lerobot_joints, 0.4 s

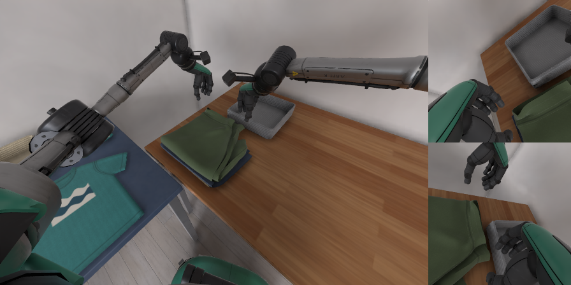R joints 110 15 -107 81 -102 50 -131, 590 67 937, -4 3 -100, 90 44 -2, 40, tips 15 19 124, 21 74 125, 4 75 125, -13 75 122, -28 77 109. L joints 75 36 -48 68 60 -75 0, 670 248 939, -9 4 -99, -93 34 10, 40, tips 15 -19 124, 21 -74 126, 4 -74 125, -13 -74 122, -28 -77 110. Torso joints 229. Base. Head 17 40. Camera 143 25 1277, 63 23 -74, 29 -96 -4
{"right_j1.pos": 109.5, "right_j2.pos": 15.5, "right_j3.pos": -107.0, "right_j4.pos": 81.2, "right_j5.pos": -101.9, "right_j6.pos": 49.7, "right_j7.pos": -131.0, "right_grip.pos": 42, "right_thumb_x.pos": 15.0, "right_thumb_y.pos": 19.3, "right_thumb_z.pos": 124.2, "right_index_x.pos": 21.0, "right_index_y.pos": 74.4, "right_index_z.pos": 125.4, "right_middle_x.pos": 4.0, "right_middle_y.pos": 74.7, "right_middle_z.pos": 125.2, "right_ring_x.pos": -12.8, "right_ring_y.pos": 74.8, "right_ring_z.pos": 121.9, "right_little_x.pos": -27.7, "right_little_y.pos": 76.7, "right_little_z.pos": 109.3, "left_j1.pos": 74.6, "left_j2.pos": 35.9, "left_j3.pos": -47.7, "left_j4.pos": 67.6, "left_j5.pos": 60.3, "left_j6.pos": -75.4, "left_j7.pos": -0.2, "left_grip.pos": 41, "left_thumb_x.pos": 14.9, "left_thumb_y.pos": -19.3, "left_thumb_z.pos": 124.3, "left_index_x.pos": 21.1, "left_index_y.pos": -73.9, "left_index_z.pos": 125.5, "left_middle_x.pos": 3.6, "left_middle_y.pos": -73.9, "left_middle_z.pos": 125.4, "left_ring_x.pos": -12.6, "left_ring_y.pos": -74.4, "left_ring_z.pos": 121.9, "left_little_x.pos": -27.6, "left_little_y.pos": -77.1, "left_little_z.pos": 109.7, "t1.pos": 228.6, "forward.pos": 0.0, "left.pos": 0.0, "turn_left.pos": 0.0, "pan.pos": 17.2, "tilt.pos": 40.1}

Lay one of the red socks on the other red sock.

{"right_j1.pos": 116.4, "right_j2.pos": 28.0, "right_j3.pos": -108.6, "right_j4.pos": 99.7, "right_j5.pos": -110.3, "right_j6.pos": 53.0, "right_j7.pos": -117.9, "right_grip.pos": 42, "right_thumb_x.pos": 15.0, "right_thumb_y.pos": 19.1, "right_thumb_z.pos": 124.2, "right_index_x.pos": 20.9, "right_index_y.pos": 74.1, "right_index_z.pos": 125.4, "right_middle_x.pos": 4.0, "right_middle_y.pos": 74.6, "right_middle_z.pos": 126.0, "right_ring_x.pos": -12.7, "right_ring_y.pos": 74.8, "right_ring_z.pos": 121.9, "right_little_x.pos": -27.6, "right_little_y.pos": 76.6, "right_little_z.pos": 109.3, "left_j1.pos": 72.2, "left_j2.pos": 42.2, "left_j3.pos": -43.9, "left_j4.pos": 77.8, "left_j5.pos": 61.7, "left_j6.pos": -74.3, "left_j7.pos": 2.4, "left_grip.pos": 42, "left_thumb_x.pos": 15.3, "left_thumb_y.pos": -18.8, "left_thumb_z.pos": 124.5, "left_index_x.pos": 21.1, "left_index_y.pos": -73.8, "left_index_z.pos": 125.5, "left_middle_x.pos": 3.6, "left_middle_y.pos": -74.0, "left_middle_z.pos": 125.4, "left_ring_x.pos": -12.5, "left_ring_y.pos": -74.3, "left_ring_z.pos": 121.9, "left_little_x.pos": -27.4, "left_little_y.pos": -76.7, "left_little_z.pos": 109.7, "t1.pos": 228.6, "forward.pos": 0.0, "left.pos": 0.0, "turn_left.pos": 0.0, "pan.pos": 17.2, "tilt.pos": 40.1}
